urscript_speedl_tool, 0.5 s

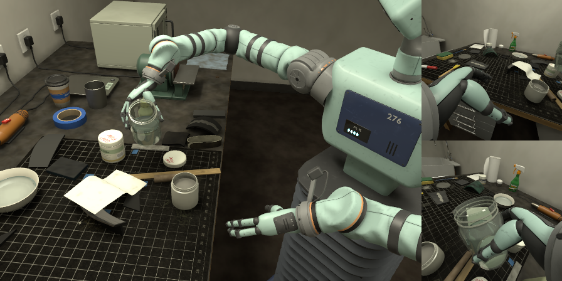R -165 511 773, 23 83 -50, -95 9 -28, 78, tips 12 -7 104, 17 86 105, 3 80 106. L 101 551 482, -41 63 66, 85 0 53, 81, tips 13 10 103, 18 -89 104, 4 -89 105. Camera 687, 2 59 81, 100 -3 0

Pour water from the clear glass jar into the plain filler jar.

speedl(in_tool([0.038, -0.097, 0.120, 0.27, -0.59, -0.28]), a=5) # right
rq_move(56) # right
set_thumb([0.000, 0.000, 0.000]) # right
set_index([0.000, 0.000, 0.000]) # right
set_middle([0.000, 0.000, 0.000]) # right
speedl(in_tool([0.000, 0.001, 0.000, 0.00, 0.00, 0.00]), a=5) # left
rq_move(2) # left
set_thumb([0.000, 0.000, 0.000]) # left
set_index([0.000, 0.000, 0.000]) # left
set_middle([0.000, 0.000, 0.000]) # left
